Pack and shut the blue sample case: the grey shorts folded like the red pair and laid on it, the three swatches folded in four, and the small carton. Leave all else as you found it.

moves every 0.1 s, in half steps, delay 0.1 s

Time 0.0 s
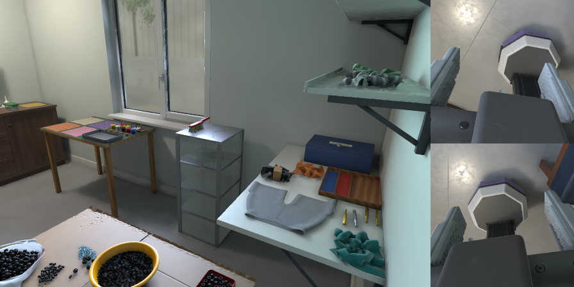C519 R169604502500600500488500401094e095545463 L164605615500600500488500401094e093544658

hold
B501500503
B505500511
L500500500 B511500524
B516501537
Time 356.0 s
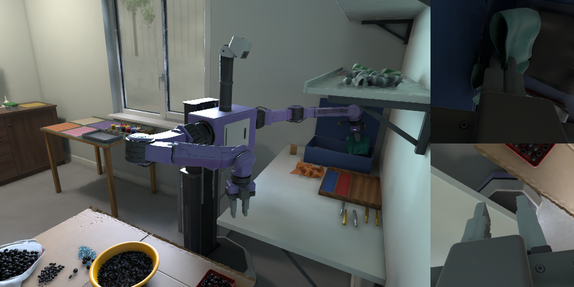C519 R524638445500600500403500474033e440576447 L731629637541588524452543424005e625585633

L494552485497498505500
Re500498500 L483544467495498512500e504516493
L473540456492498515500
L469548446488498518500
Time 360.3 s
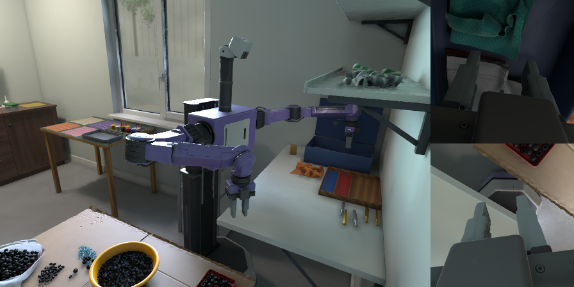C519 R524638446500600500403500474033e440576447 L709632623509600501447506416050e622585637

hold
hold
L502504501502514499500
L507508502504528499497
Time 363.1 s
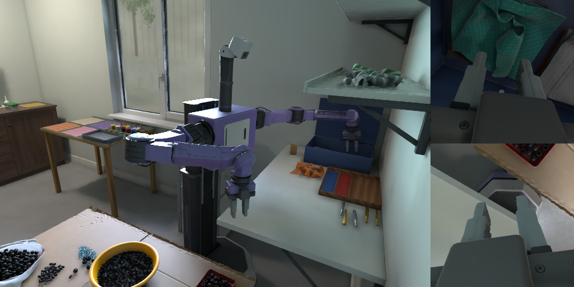C519 R524638445500600500403500474033e440576447 L718642627518598498411517542037e625588632

L500500500
hold
hold
L511508489498500492481e497510503
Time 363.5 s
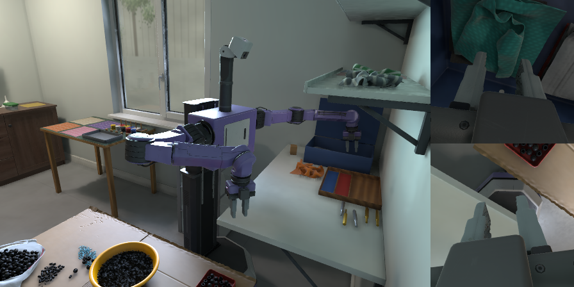C519 R524638445500600500403500474033e440576447 L719643627518598498415517550037e625588632

L521516480496500485463
L529524471492500479500
L527526472492500479500
L519532478
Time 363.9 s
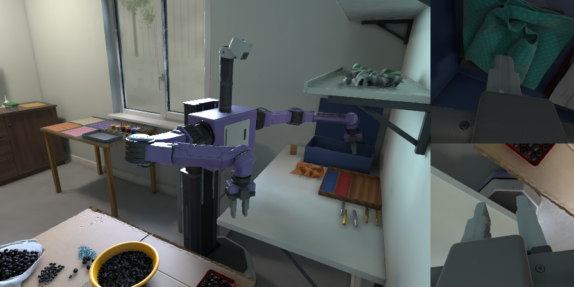C519 R524638445500600500403500474033e440577447 L723646624527596495417526550000e624589633

L509538487498500492500
L505542495
L499542498
L485530504501500502500
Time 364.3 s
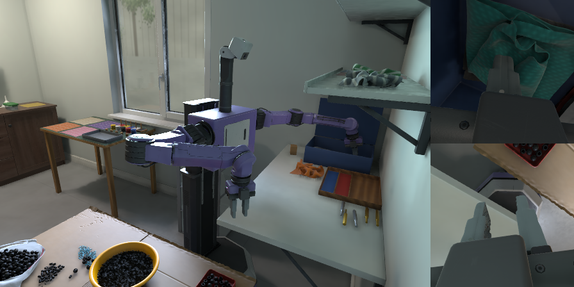C519 R524638445500600500403500474033e440577447 L725653621531595494418530549000e624591633

L468516511503500503500
L457504516503500503500
L453502517504500505500
L454502513502500506500
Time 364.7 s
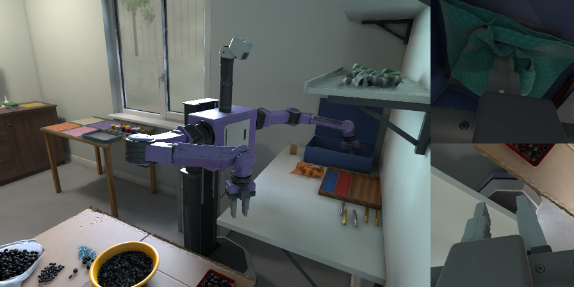C519 R524638445500600500403500474033e440577447 L720656623530595495418528549000e622591638

L455502508500500506500
L454502505500500506500
L452502505500500508500
L452502505504500513500
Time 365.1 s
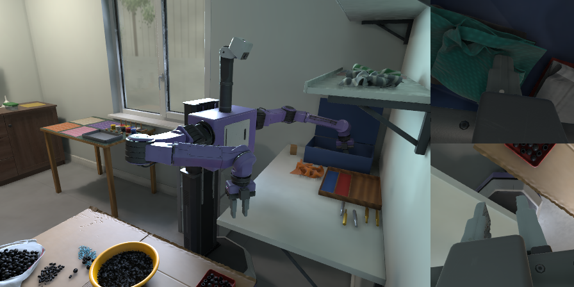C519 R524638445500600500403500474033e440577447 L711656625527596496417525549000e616590645

L454500505505500517500
L471482500
L489460499502500508500
L503444495
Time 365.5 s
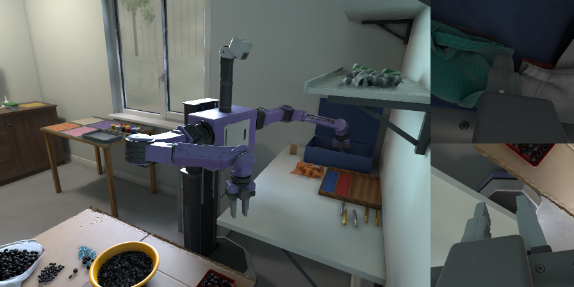C519 R524638445500600500403500474033e440577447 L704655625519598498415518550000e614589649

L509438495501500502525
L526436497501500502500
L544436500501500504540
L558436501502500506525
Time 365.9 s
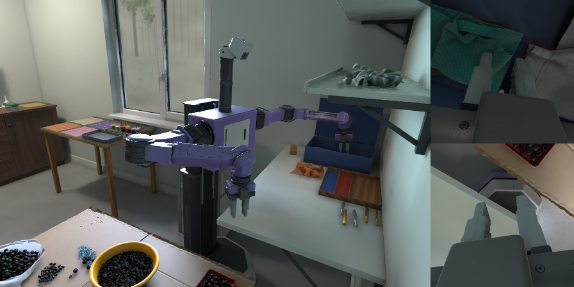C519 R524638445500600500403500474033e440577447 L707644625518598498415516550039e615588647

L558438501504500505500
L539456500
hold
hold
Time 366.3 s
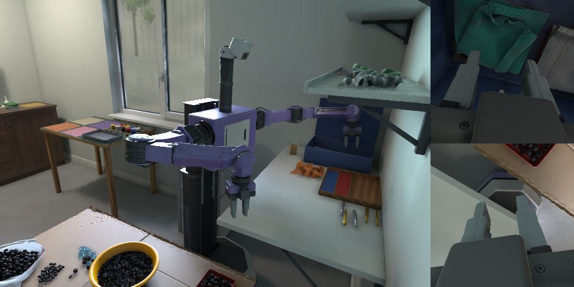C519 R524638445500600500403500474033e440577447 L716634625515599499415513550050e624586634

L501500502
hold
L500500500500498500500
L496498499498486501500
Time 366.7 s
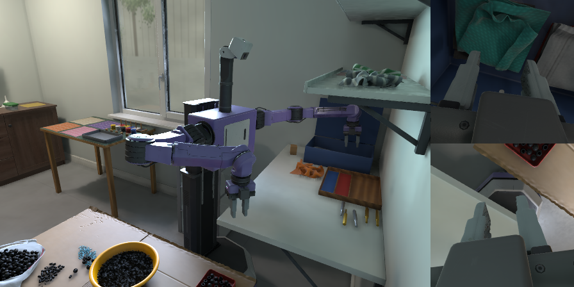C519 R524638445500600500403500474033e440577447 L716634625515599500415513550050e624586634

L492496500498472501500
L490494501496462501500
L489494499496458501503
L489494499496458501500
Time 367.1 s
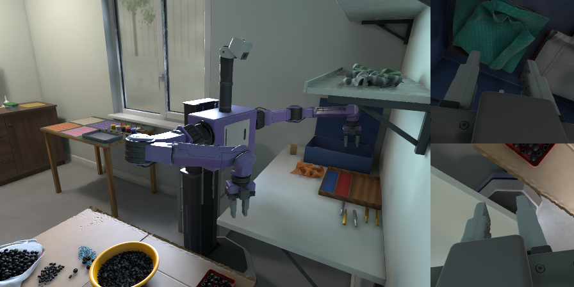C519 R524638445500600500403500474033e440577447 L714633625515599501407514535050e623586635

L487496499496458501500
L487496499496458501500
L487494499496458501500
L489494499496458501500
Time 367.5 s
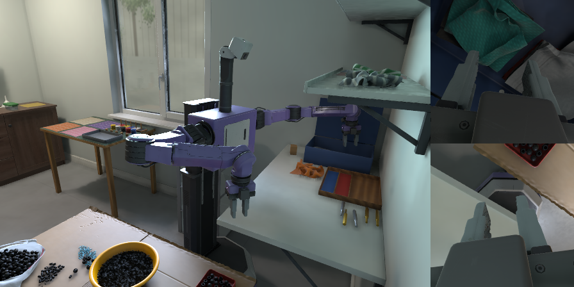C519 R524638445500600500403500474033e440577447 L712633625514599502401514510053e622585637

L490494501497458503503
L487496499497458503500
L487494499496458501500
L487496499496458501500
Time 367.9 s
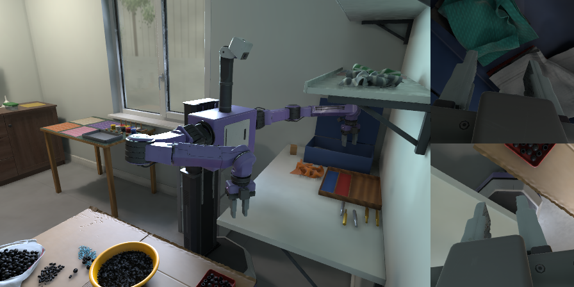C519 R524638445500600500403500474033e440577447 L710632624512599503402513484056e622585638

L487494499496460501500
L487494499496460501500
L489494499496458501503
L489496499496458501500
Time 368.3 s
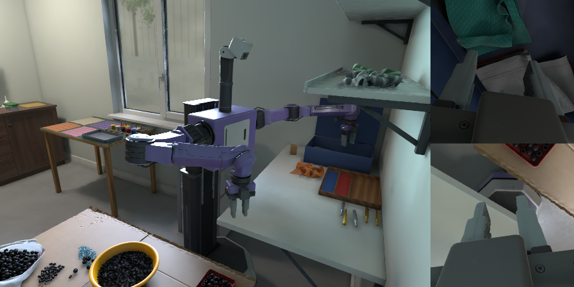C519 R524638445500600500403500474033e440577447 L708631624511599504409512459056e621585640

L489496499497458503500
L487494499496460501500
L487494499496458501500
L487494499496458501500
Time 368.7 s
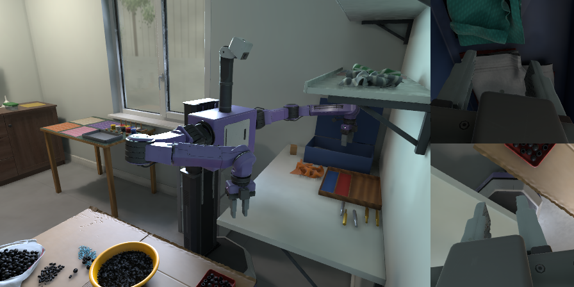C519 R524638445500600500403500474033e440577447 L707630624509599504421510440059e620585640

L489496499497460503500
L492496500498474501500
hold
L498500501500496500500
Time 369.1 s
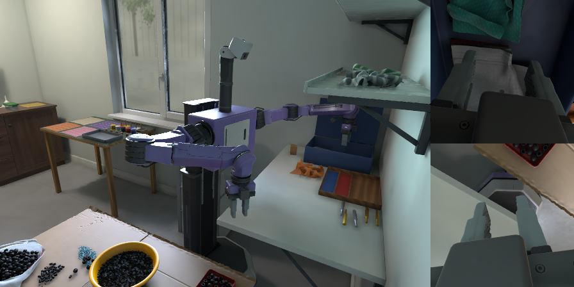C519 R524638445500600500403500474033e440577447 L705629624508600505438508422059e620584641

hold
hold
L520520482492496494489
L540538464486492487477
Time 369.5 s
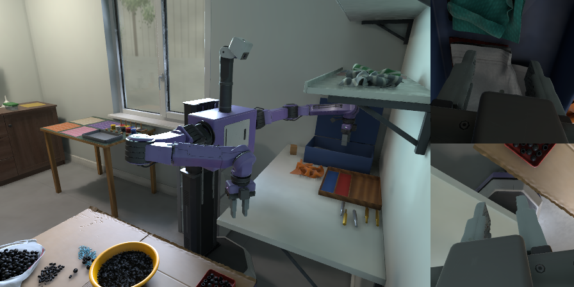C519 R524638445500600500403500474033e440577447 L704629624508600505439508421059e619585641

L557554451480486481500
L560556448480486481500e516516477
L549556459483490482500
L537556469488496487500
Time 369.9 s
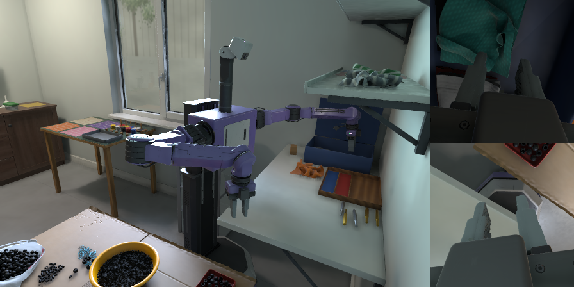C519 R524638445500600500403500474033e440577447 L714638616518598495446505416036e622586638

L527554478492500488500
L524554481493500489500
L517550487
L512544492
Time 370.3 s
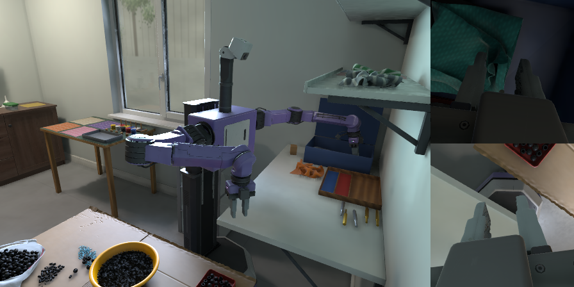C519 R524638445500600500403500474033e440577447 L719648612524596490447505416036e623588635

L507538494
L503534497499500498500
L502522499
hold
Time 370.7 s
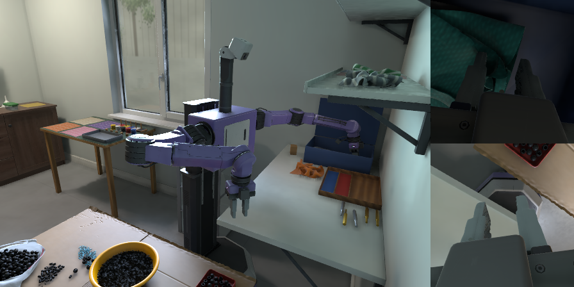C519 R524638445500600500403500474033e440577447 L720655611525596489447505415036e625590633

L500502500
L499500498500500500488
hold
hold
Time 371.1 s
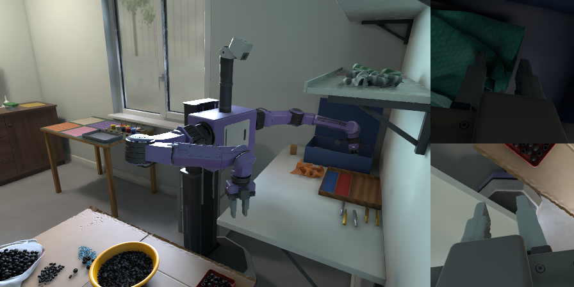C519 R524638445500600500403500474033e440577447 L720656611526596489447505415025e625591633

hold
L500498500500500500490
L500498500500500500490
L500500500500500500497
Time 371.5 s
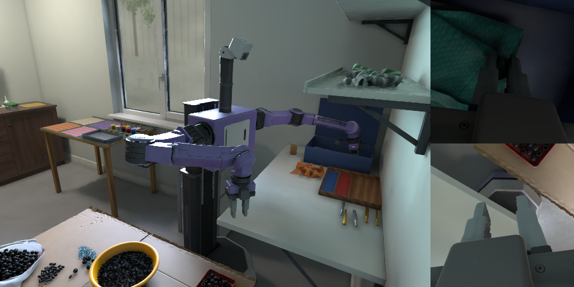C519 R524638445500600500403500474033e440577447 L720656611526596489447505415014e625591632

hold
L500500500500500500494
L499500498500500500494
L499500498500500500495
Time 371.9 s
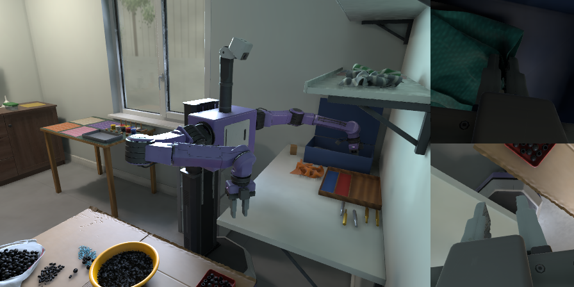C519 R524638445500600500403500474033e440577447 L720656611526596489447505415009e625591632

L499500498500500500495
L500500500
hold
hold
L500500500500500500490
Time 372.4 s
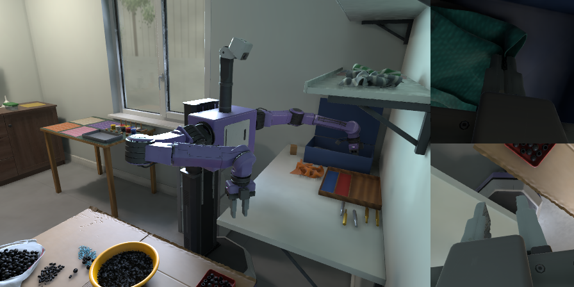C519 R524638445500600500403500474033e440577447 L720656611526596489447505415004e625591632

Re504486499 L503498497e500490494
L510496491497500497500
L517494485496502495500
L520496484496502493500
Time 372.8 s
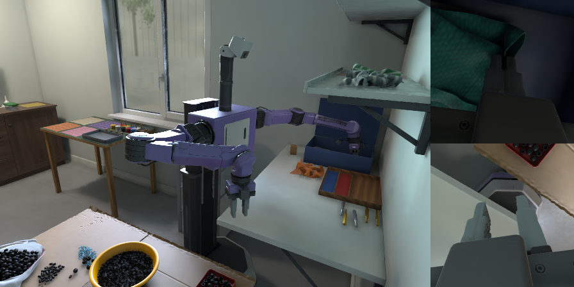C519 R524638445500600499403500474033e441575447 L721655610526596489447505415004e625589632

L522496483495500491500
L523498485493500491500
L523502485493500489500
L523504487493500489500
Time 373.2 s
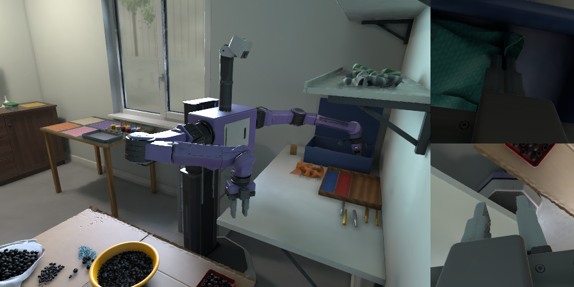C519 R524638445500600500403500474033e441575447 L725655607531594485447504416004e626590629

L517506487495500491510
L510504491496500495508
L503502495499500498500
hold
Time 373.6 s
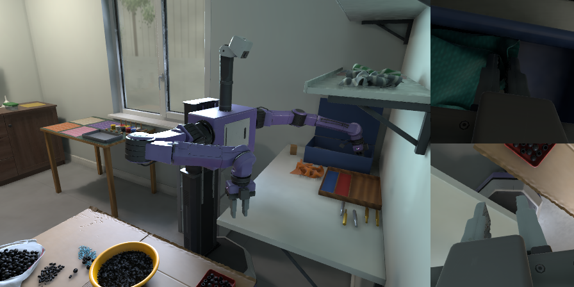C519 R524638445500600500403500474033e440575447 L728656605535592483447505416012e627591627

L500498500500500500512
L500498500
L499498498
hold
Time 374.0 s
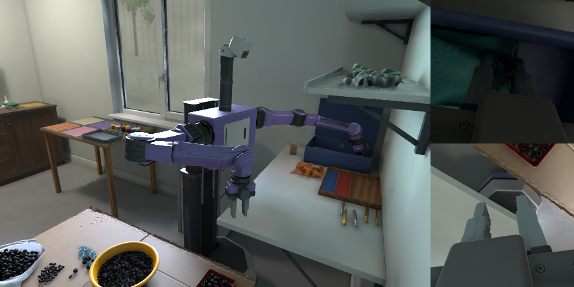C519 R524638445500600500403500474033e440575447 L728655605535592483447505416024e627591627

L497488503501500502503
L494466508502500501500
L491444511503500503503
L487432512503500503500
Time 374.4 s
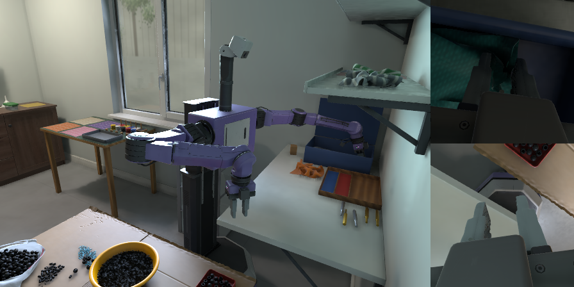C519 R524638445500600500403500474033e441575447 L727652606534592483447505416030e627590628

L476434519507502509510
L457440531513504515500
L439446542518508522510
L430446548521508523500
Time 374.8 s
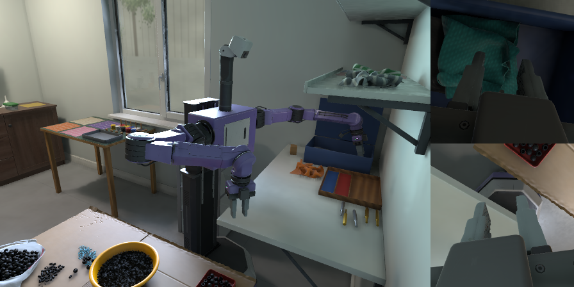C519 R524638445500600500403500474033e441575447 L722641609529595488445506417050e625586633

L426446549521510525510
L427446551523508525500
L441456541518508522500
L465474524512504513500
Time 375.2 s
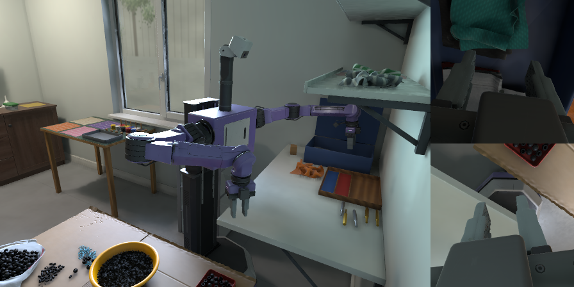C519 R524638445500600500403500474033e441575447 L709631618515599499440508420060e621583639

hold
hold
L500502500
hold
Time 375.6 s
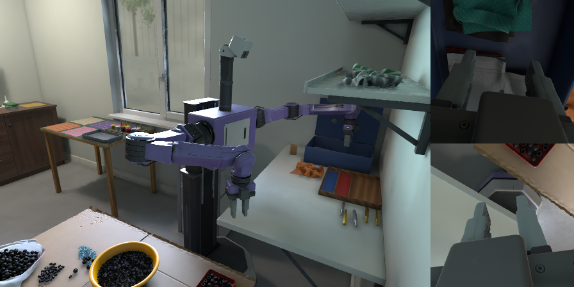C519 R524638445500600500403500474033e441575447 L707629620510599502439508422060e620583640

L501502502502508499500
L504506501502522499500
L506512500503534497497
L509514502505540496500
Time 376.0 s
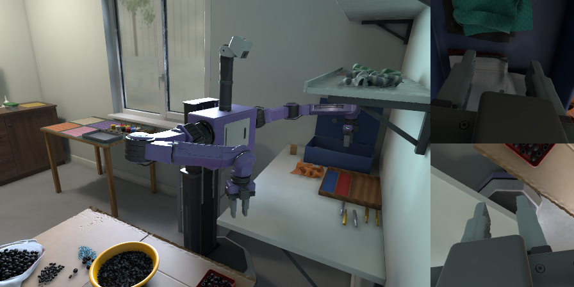C519 R524638445500600500403500474033e441575447 L707630620511599502435509425060e620583640

L509516502505542496500
L509514502505542496500
L509514502505542496500
L509514502505542496500
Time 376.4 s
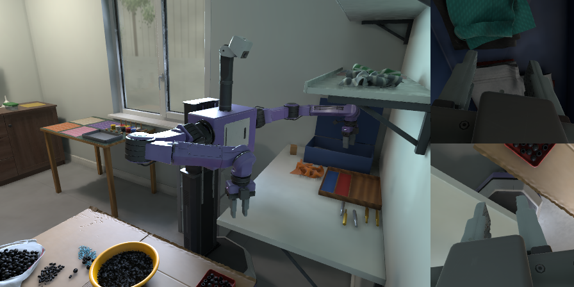C519 R524638445500600500403500474033e441575447 L708633620513599502417512446057e620583640

L509514502505542496497
L509514502505540496500
L509514502505540496500
L509514502505540496500
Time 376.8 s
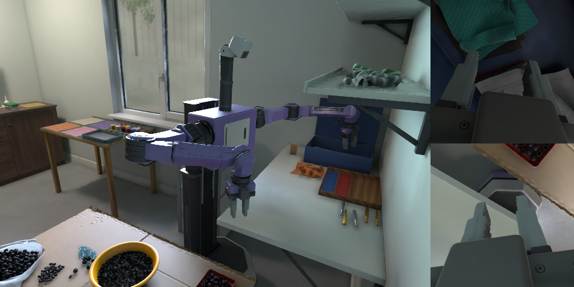C519 R524638445500600500403500474033e441575447 L710635621516599502407515467054e620584640

L509514502505542496497
L509514502505542496500
L509514502505542496500
L509514502503542497500
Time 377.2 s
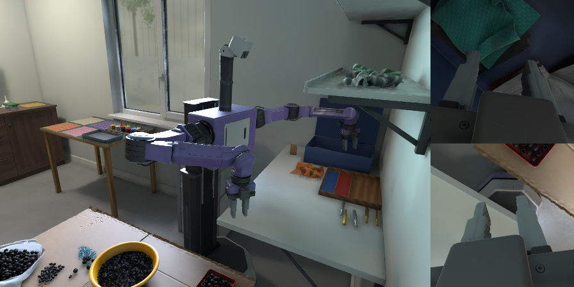C519 R524638445500600500403500474033e441575447 L712638621518598501402518495051e620584640

L509514502503542497500
L509514502505540496500
L508514500505540496496
Re500498500 L508514500505540496500e501510498
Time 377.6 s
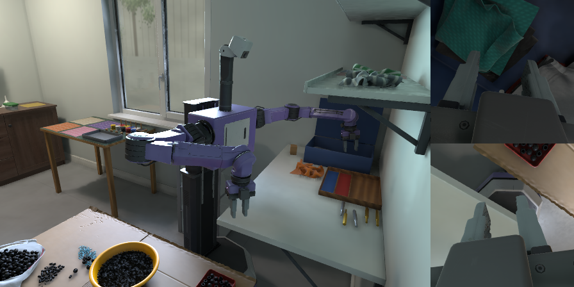C519 R524638445500600500403500474033e441575447 L713640621520598499404520521049e620585640

L508514500505542496500
L507514502505542496500
L507510502503534497500
hold
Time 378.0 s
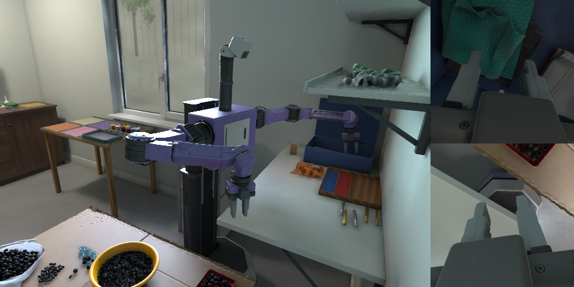C519 R524638445500600500403500474033e441575447 L715643622521598497413520545047e621586639

hold
L500500500
L500500500500500500500
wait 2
L492514494500498506493
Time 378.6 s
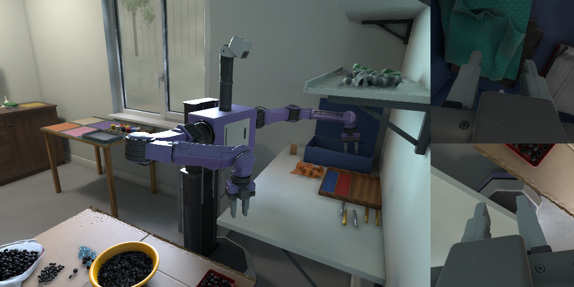C519 R524638445500600500403500474033e441575447 L715643622521598496416520550047e621586639

L487528489500494515487
L481542484499492519500
L483542482499492519500
L486542487499496513500
